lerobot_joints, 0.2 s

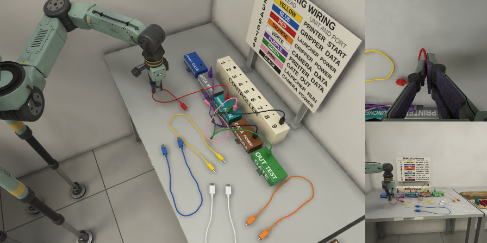R joints -66 100 84 114 -101 -91 -55, 666 59 84, 0 0 -100, -10 99 0, 2. Torso joints 592. Base. Camera 523 -655 896, 19 54 -82, 94 -33 0
{"j1.pos": -65.6, "j2.pos": 99.8, "j3.pos": 84.3, "j4.pos": 114.0, "j5.pos": -101.4, "j6.pos": -91.2, "j7.pos": -55.0, "grip.pos": 2, "t1.pos": 592.4, "forward.pos": 0.0, "left.pos": 0.0, "turn_left.pos": 0.0}

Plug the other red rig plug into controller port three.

{"j1.pos": -68.0, "j2.pos": 97.1, "j3.pos": 87.4, "j4.pos": 119.3, "j5.pos": -97.7, "j6.pos": -89.0, "j7.pos": -57.4, "grip.pos": 0, "t1.pos": 592.4, "forward.pos": 0.0, "left.pos": 0.0, "turn_left.pos": 0.0}
